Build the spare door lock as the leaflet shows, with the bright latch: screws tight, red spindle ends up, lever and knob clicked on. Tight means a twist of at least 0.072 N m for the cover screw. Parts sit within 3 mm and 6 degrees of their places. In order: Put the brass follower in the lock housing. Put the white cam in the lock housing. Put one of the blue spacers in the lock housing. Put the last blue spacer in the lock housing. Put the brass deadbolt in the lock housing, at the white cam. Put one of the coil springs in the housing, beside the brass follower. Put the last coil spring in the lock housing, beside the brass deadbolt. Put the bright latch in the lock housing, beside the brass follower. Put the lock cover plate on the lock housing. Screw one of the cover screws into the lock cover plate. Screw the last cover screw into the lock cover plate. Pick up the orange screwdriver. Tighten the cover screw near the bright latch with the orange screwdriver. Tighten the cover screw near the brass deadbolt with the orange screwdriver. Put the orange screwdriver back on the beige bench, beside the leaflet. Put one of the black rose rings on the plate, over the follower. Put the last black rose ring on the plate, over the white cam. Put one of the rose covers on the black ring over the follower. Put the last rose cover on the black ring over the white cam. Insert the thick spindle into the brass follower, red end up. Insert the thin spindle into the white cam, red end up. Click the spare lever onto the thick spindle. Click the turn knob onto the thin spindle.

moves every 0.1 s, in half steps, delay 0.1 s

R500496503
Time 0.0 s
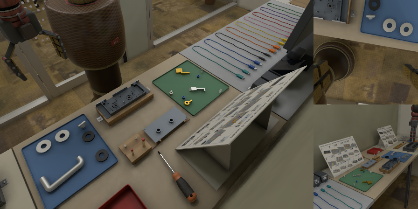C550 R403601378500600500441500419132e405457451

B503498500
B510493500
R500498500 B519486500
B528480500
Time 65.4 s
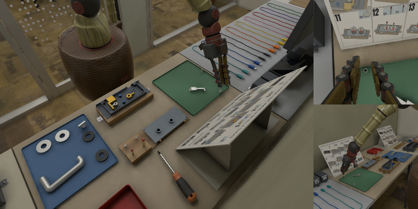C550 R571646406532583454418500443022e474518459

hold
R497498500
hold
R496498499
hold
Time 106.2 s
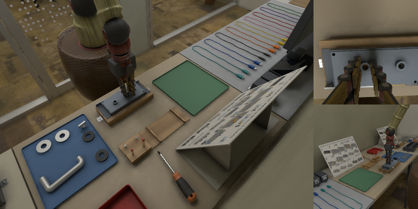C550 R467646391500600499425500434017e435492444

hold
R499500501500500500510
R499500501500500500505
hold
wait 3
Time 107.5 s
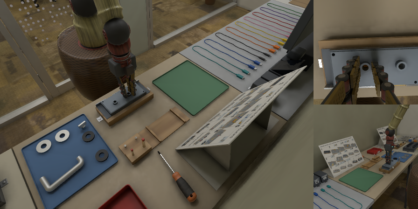C550 R467645391500600499425500434023e434492445

R508452456500486500500
R515474416500474500500
R522496387500466500500
R522510379500464500500
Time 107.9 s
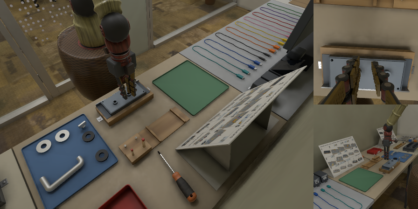C550 R470638375500600500437500422020e436493438

R520516383499464499500
R519514387497464500500
R517516399497468500500
R514522410496472499500
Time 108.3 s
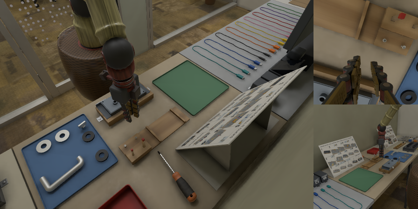C550 R475642351500600501459501409020e442502420

R510526439496480499500
R507526466497488500500
R502518489
R501508499
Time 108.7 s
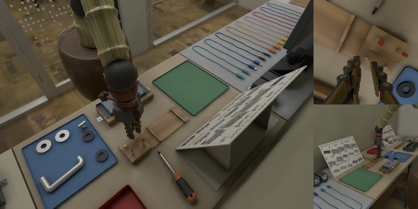C550 R476648341500600500468500405020e444508412

hold
hold
hold
hold
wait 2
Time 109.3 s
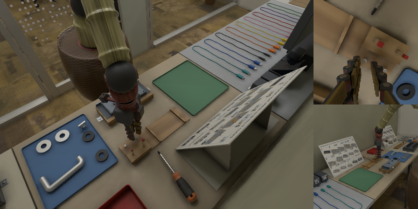C550 R476649342500600500468500405020e444509412

R500496506
hold
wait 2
R500508503
R499518504
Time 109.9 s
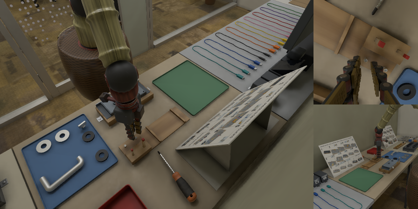C550 R477649342500600500468500405020e444509412

R499522504
R500516503
R500508503
hold
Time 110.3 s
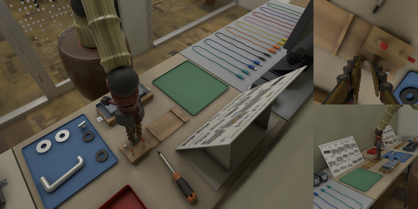C550 R477654342500600500468500405020e445511410

hold
R500496503499500499480
hold
hold
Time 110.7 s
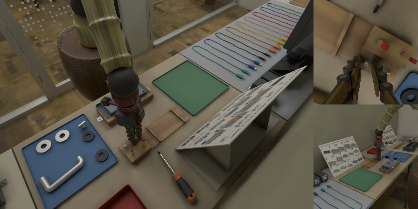C550 R477654342501600499468500405020e445511411

hold
hold
hold
hold
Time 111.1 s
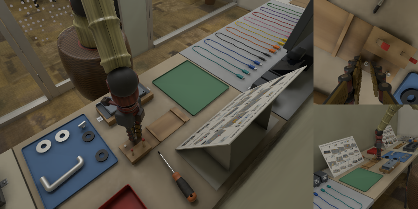C550 R477654342501600499468500405010e445511411

hold
hold
hold
hold
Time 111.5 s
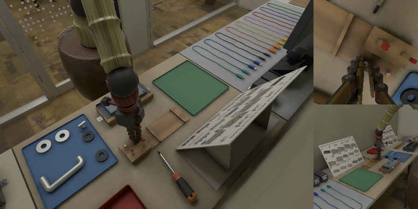C550 R477654342501600499468500405008e445511411

hold
R500468503
R500442506500494500500
R502438524500472500500
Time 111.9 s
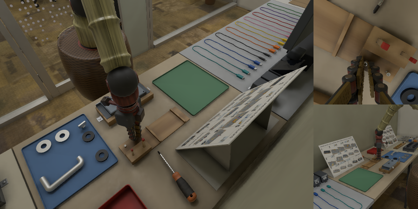C550 R477650342501600499468499405007e444508414

R503458547501448501500
R507476555501434501500
R508484556500432500500
R507490555500432500500
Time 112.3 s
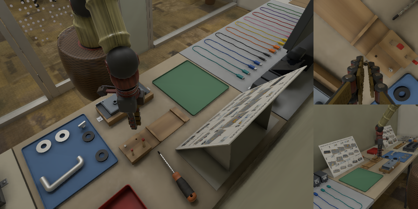C550 R478643351500600499506499400007e443502422

R507490555500432500500
R507488555503432500500
R508488556503432500500
R508490556500432500500
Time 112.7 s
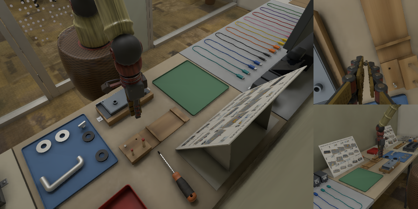C550 R479641362501600500554499416007e442498429

R505490556500432500500
R505488556500432500500
R507488555500432500500
R507490555503432500500
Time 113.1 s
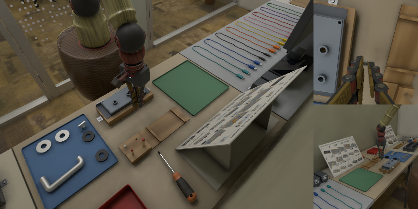C550 R481639374500600499588499452007e441495437

R507490555503432500500
R507490555500432500500
R505492554500434500500
R504496552501436499500
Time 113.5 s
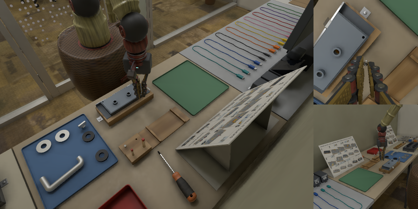C550 R483638385500600499600500501007e439492444

R505502548501440499500
R503512535500456500500
R501520523501472501500
R500516508
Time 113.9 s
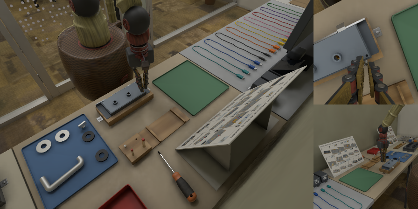C550 R483640394500600499593501538007e440492447

R499508501501496499500
R497502500
hold
hold
